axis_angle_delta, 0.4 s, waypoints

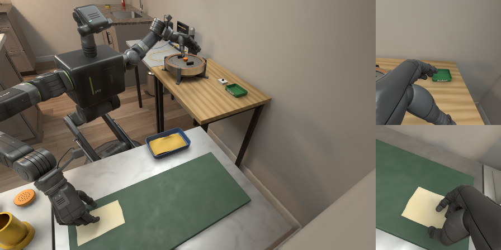R 634 -392 34, 11 36 -93, 93 -36 -3, 20, tips 15 23 124, 15 71 126, 6 44 74, -10 40 66, -21 39 60. L 373 411 281, 74 -7 -67, -19 -98 -11, 96, tips 15 12 123, 21 -106 124, 4 -106 125, -13 -107 122, -28 -104 102. Base. Camera 1001 -436 643, -44 62 -65, 78 63 6

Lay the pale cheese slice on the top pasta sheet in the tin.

right position: 0.0 -0.2 -0.8; rotation: -0.63 -0.77 -0.12 0.4; gripper: 1.9; thumb: 0.0 0.0 0.0; index: 0.0 0.0 0.0; middle: 0.0 0.0 0.0; ring: 0.0 0.0 0.0; little: 0.1 0.0 -0.1
left position: 0.0 0.1 0.0
base: 0.1 0.0 0.0
